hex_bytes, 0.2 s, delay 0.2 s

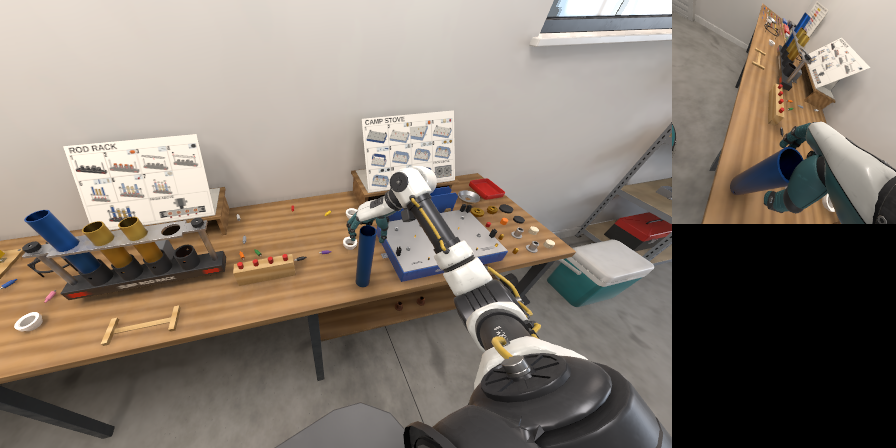R 92 535 534, -1 100 0, -98 0 20, 66, tips 15 6 125, 24 88 126, 6 87 126, -10 40 66, -21 39 60. Base. Head -28 42. Camera 763, 0 67 74, 100 0 0

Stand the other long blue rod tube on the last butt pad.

80080080080080080060F80282E8007FF7D88018007BC801800800800800800800800800800800800
